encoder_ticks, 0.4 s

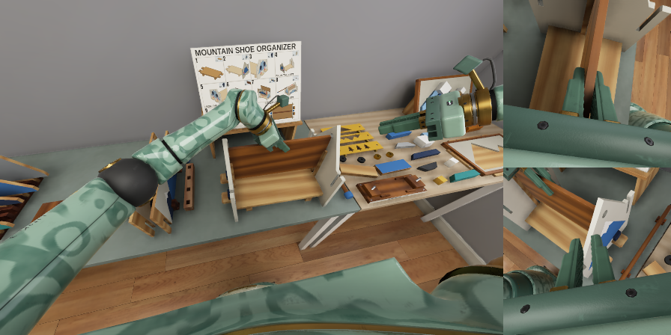R joints 34 116 -45 116 -35 43 -81, 398 -413 361, 54 54 -65, 71 -71 0, 12. L joints 72 -7 -67 61 -124 77 -55, 495 -198 240, -2 -64 -76, -100 2 1, 9. Torso joints 379. Base. Camera 126 -15 629, 61 -12 -78, -19 -98 0
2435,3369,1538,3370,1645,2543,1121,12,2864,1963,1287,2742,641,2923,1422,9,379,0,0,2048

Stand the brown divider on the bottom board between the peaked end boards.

2434,3369,1540,3369,1644,2544,1122,12,2813,1949,1295,2698,619,2892,1383,0,378,0,0,2048
